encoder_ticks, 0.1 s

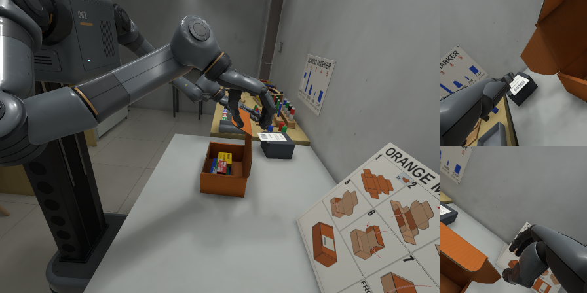R joints 21 51 -23 124 23 -77 49, 597 -232 1068, 22 0 -98, 97 -3 22, 36, tips 17 21 124, 26 73 125, 6 73 125, -15 73 121. L joints 22 50 -51 109 3 -51 65, 600 157 901, 25 -3 -97, -96 13 -25, 26, tips 58 -103 74, 33 -137 103, 6 -153 101, -22 -141 101. Torso joints 717. Base. Camera 518 -720 1249, 2 88 -47, 100 3 8
2286,2632,1789,3462,2309,1174,2605,36,17,21,124,26,73,125,6,73,125,-15,73,121,2301,2621,1472,3285,2078,1471,2784,26,58,-103,74,33,-137,103,6,-153,101,-22,-141,101,717,0,0,2048

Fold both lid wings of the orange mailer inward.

2160,2670,1850,3483,2310,1269,2571,36,17,20,124,26,73,125,6,73,125,-15,73,121,2306,2616,1472,3276,2082,1470,2782,27,58,-103,74,33,-143,97,6,-153,101,-22,-144,97,717,0,0,2048
